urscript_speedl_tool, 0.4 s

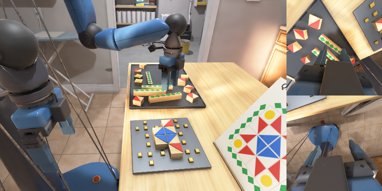R -182 298 271, 10 99 0, 2 0 -100, 94. L 109 324 618, 0 100 -1, -71 0 -71, 45. Base. Camera 406, 1 52 85, 100 -1 0

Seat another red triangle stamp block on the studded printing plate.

speedl(in_tool([0.000, 0.000, 0.000, 0.00, 0.00, 0.00]), a=5) # right
rq_move(0) # right
speedl(in_tool([-0.159, -0.182, 0.003, 0.00, -0.01, -0.63]), a=5) # left
rq_move(133) # left
set_base([0.000, 0.000, 0.000])
